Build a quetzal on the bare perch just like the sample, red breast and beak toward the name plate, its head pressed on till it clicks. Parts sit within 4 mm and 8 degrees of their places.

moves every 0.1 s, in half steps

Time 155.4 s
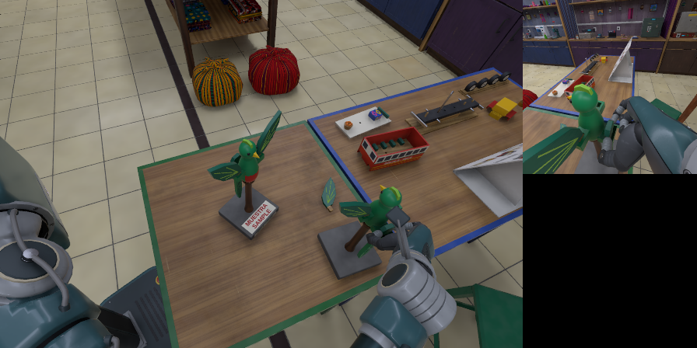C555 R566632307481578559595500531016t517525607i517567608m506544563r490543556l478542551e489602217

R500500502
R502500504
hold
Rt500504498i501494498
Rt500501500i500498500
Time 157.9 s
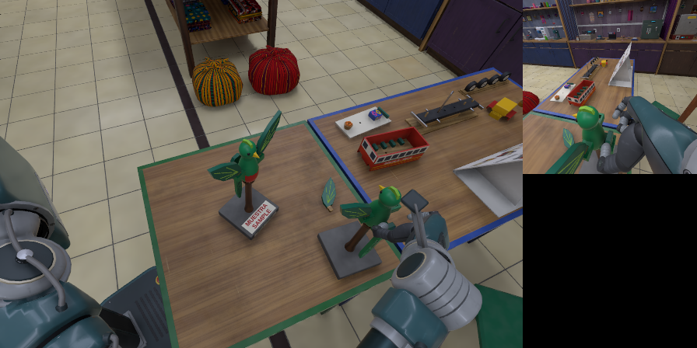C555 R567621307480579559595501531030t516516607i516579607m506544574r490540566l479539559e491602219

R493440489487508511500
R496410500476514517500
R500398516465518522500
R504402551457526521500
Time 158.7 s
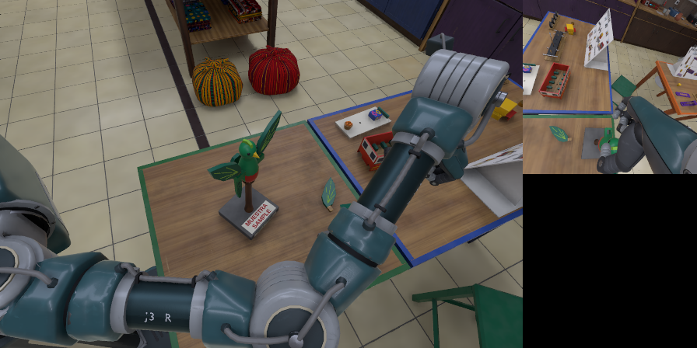C555 R567600329476595522596527489030t516516607i516579607m506544574r490540566l479539559e507590262

R487574601471522491500e501506595
R484592587477518487500e497526576
R481602576481516488500e493536562
R478606566487512487500
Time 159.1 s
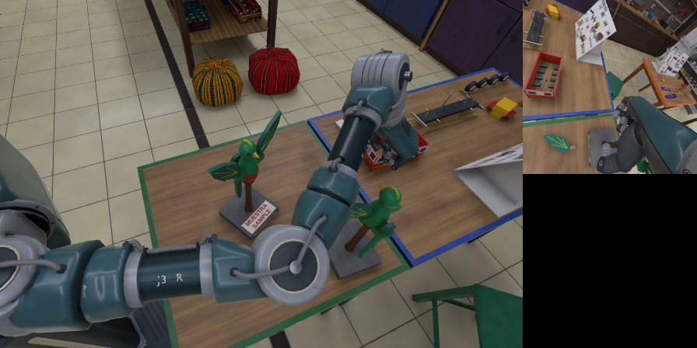C555 R565620346485599509595516472030t516516607i516579607m506544574r490540566l479539559e507593279

R477610558489510487500
R476614550491510489500
R475616543493510489500
R476616537495508489500
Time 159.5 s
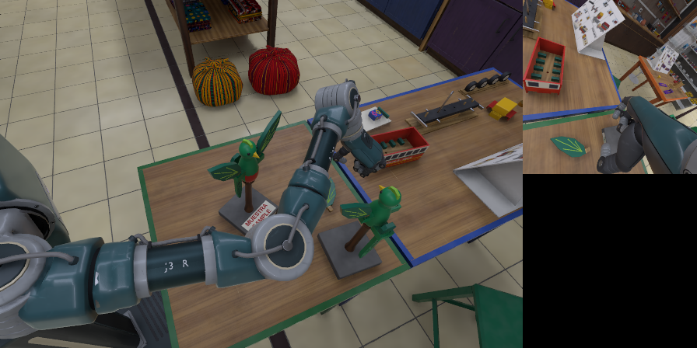C555 R561645355494600503593507465030t516516607i516579607m506544574r490540566l479539559e505605287

R474616531495506491500e482548530
R475612525497506494500
R478604518499504494500
R481592512499502494500
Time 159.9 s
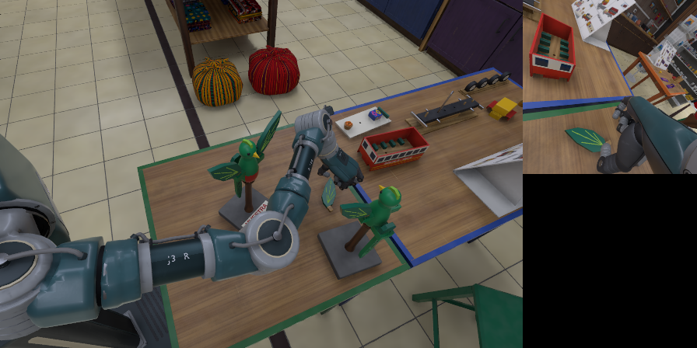C555 R557669360499600500592501461030t516516607i516579607m506544574r490540566l479539559e501615293

R485578506498502496500
R492560503
R496546502
R498524500
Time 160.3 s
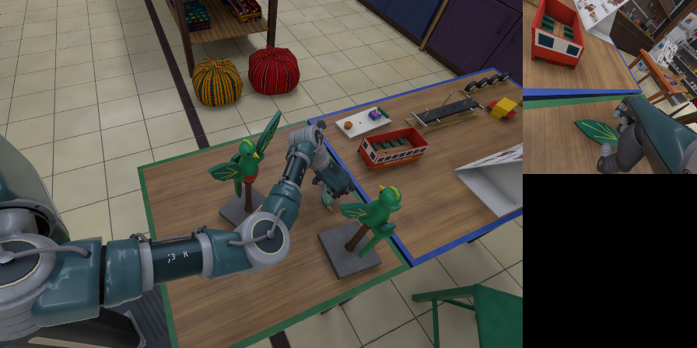C555 R556681361500600500592500460030t516516607i516579607m506544574r490540566l479539559e498621295

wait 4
R498498500
hold
R498498500
hold
hold
R498500500
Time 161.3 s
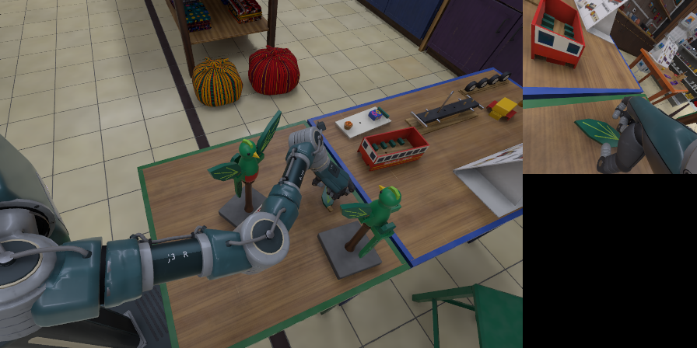C555 R556681361500600500592500460030t516516607i516579607m506544574r490540566l479539559e497622295

R498504498
R496508498
R496510498502502500500
R496510498
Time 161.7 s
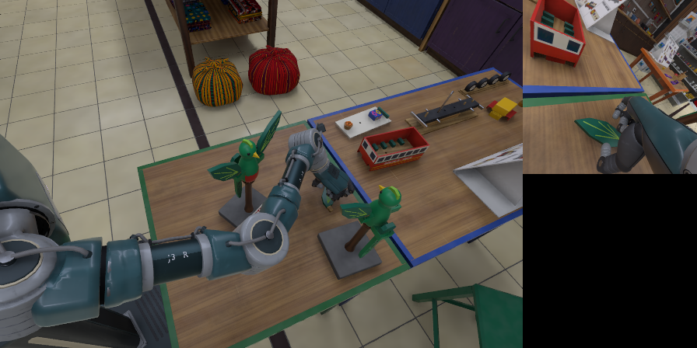C555 R556683360500600500592500460030t516516607i516579607m506544574r490540566l479539559e497623295

R496510498
R496510496
R496510498
R496510498
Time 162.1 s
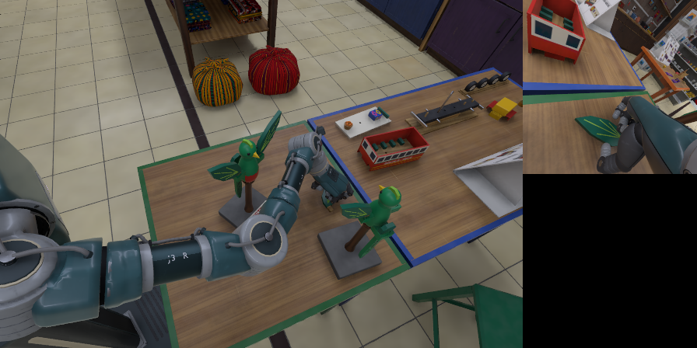C555 R556686360500600501591500459030t516516607i516579607m506544574r490540566l479539559e497624295

R496510500
R498510500
R498508500
R498506500
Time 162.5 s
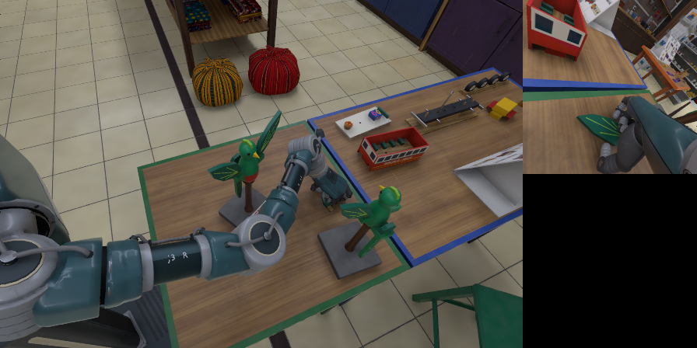C555 R556688360500600501591501459030t516516607i516579607m506544574r490540566l479539559e496625296

R496506500
R496508500
R498498500
hold
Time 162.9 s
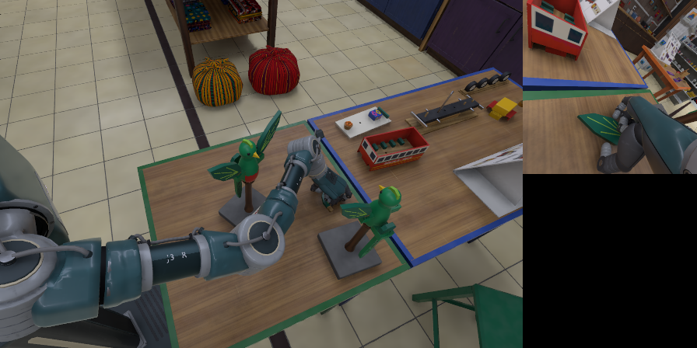C555 R556689360500600501591501459030t516516607i516579607m506544574r490540566l479539559e496625296

R498498500
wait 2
Rt500499500
Rt500501500i500498500
Rt501505499i501495500
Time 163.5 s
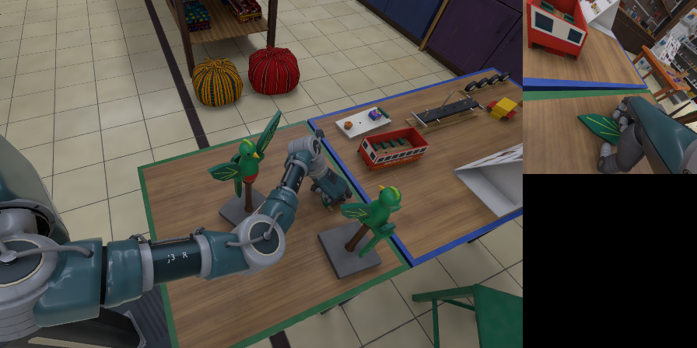C555 R556689360500600501591500459029t516516607i516578607m506544574r490540566l479539559e496625296

hold
Rt501505500i501495500
Ri500495500
Rt500499500i500499500
Rt500502499i500497498m500500498r500501499l500500499
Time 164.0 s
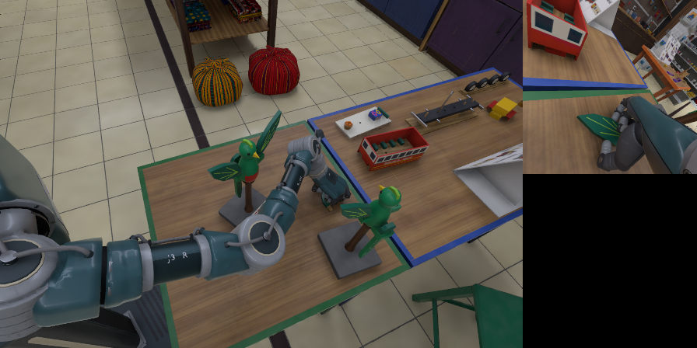C555 R556689360500600501591500459024t517520607i517573608m506544574r490540566l479539559e496625296

Rt500506498i501494497m500500497r500500497l500500497
Ri501493498m500500497l501500497
Rt500508498i501492498m500500497r500500497
Rm500500497r500500497l501501497
